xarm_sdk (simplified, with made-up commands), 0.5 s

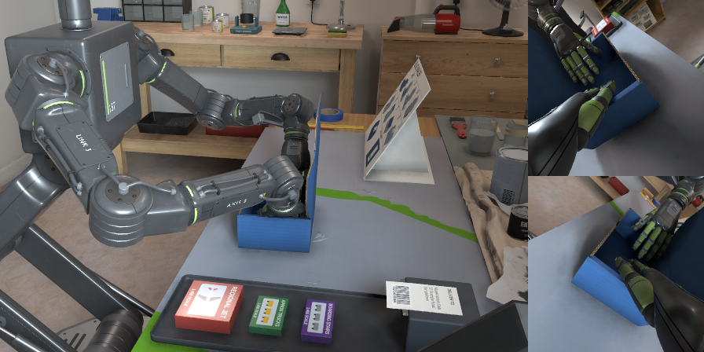R 465 -127 741, -1 0 -100, 0 100 0, 30, tips 57 103 75, 27 143 97, 4 153 102, -17 142 101, -39 120 88. L 465 126 742, 0 0 -100, 0 100 0, 28, tips 54 -104 75, 27 -141 101, 5 -154 102, -18 -144 98, -40 -123 85. Base. Camera 567 -1153 1324, -12 92 -38, 99 13 0
right.set_servo_cartesian([464.6, -127.1, 741.2, -179.8, -0.5, -180.0])
right.set_gripper_position(269)
right.move_thumb(56.7, 102.9, 75.4)
right.move_index(26.9, 143.4, 96.9)
right.move_middle(4.1, 153.3, 101.9)
right.move_ring(-17.4, 141.9, 101.4)
right.move_little(-39.3, 120.4, 88.4)
left.set_servo_cartesian([464.8, 126.4, 742.2, 179.8, 0.0, 179.9])
left.set_gripper_position(251)
left.move_thumb(54.3, -103.7, 75.4)
left.move_index(26.5, -140.5, 100.7)
left.move_middle(4.5, -153.6, 102.0)
left.move_ring(-17.7, -144.4, 97.8)
left.move_little(-39.8, -122.7, 84.8)
base.move(0.0, 0.0, 0.0)

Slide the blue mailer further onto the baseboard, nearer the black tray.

right.set_servo_cartesian([464.9, -128.7, 761.8, -180.0, -0.2, -179.7])
right.set_gripper_position(275)
right.move_thumb(57.5, 102.9, 74.8)
right.move_index(26.2, 142.9, 97.2)
right.move_middle(4.1, 153.4, 101.8)
right.move_ring(-18.1, 145.0, 97.2)
right.move_little(-39.9, 122.9, 85.1)
left.set_servo_cartesian([464.9, 127.4, 763.5, 180.0, 0.1, 179.7])
left.set_gripper_position(258)
left.move_thumb(56.0, -102.8, 75.7)
left.move_index(27.1, -143.4, 96.9)
left.move_ring(-17.8, -144.5, 97.7)
left.move_little(-39.3, -122.1, 85.6)
